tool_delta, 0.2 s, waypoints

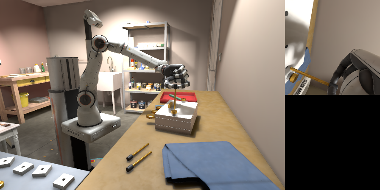R 168 162 808, -32 27 -91, 94 -4 -34, 0, tips 25 50 154, 26 79 156, 9 64 88, -14 61 79, -32 59 72. Base. Camera 385, 0 24 97, 100 2 0

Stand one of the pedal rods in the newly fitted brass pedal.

R499499502500500500499t503518491i504483490m500500500r500500500l500500500
